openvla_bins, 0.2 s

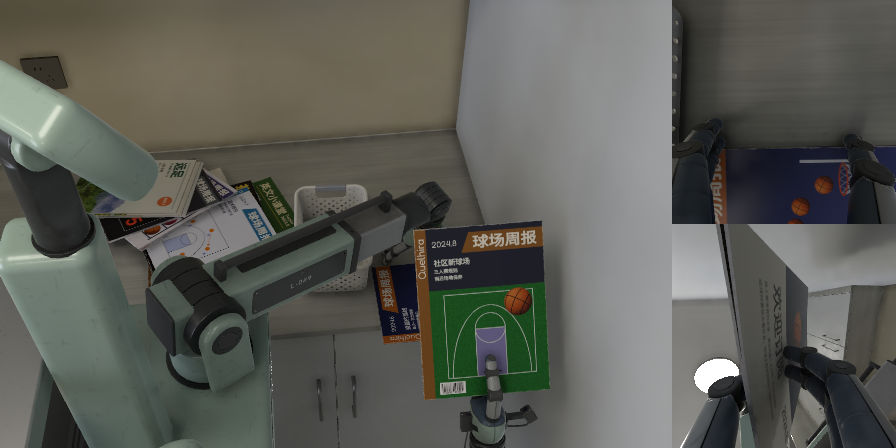R 246 219 1273, -6 -92 -40, -7 -39 92, 0, tips 0 -9 145, 12 6 145, -12 6 145. L 185 70 1754, 0 47 88, 100 -2 2, 126, tips 0 75 146, 12 -74 147, -12 -74 147. Camera 1341, -2 -69 -73

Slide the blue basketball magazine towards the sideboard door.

128 128 128 128 128 128 0 128 128 128 128 128 128 128 128 128 129 133 123 128 128 128 255 128 127 127 128 128 128 128 128 128
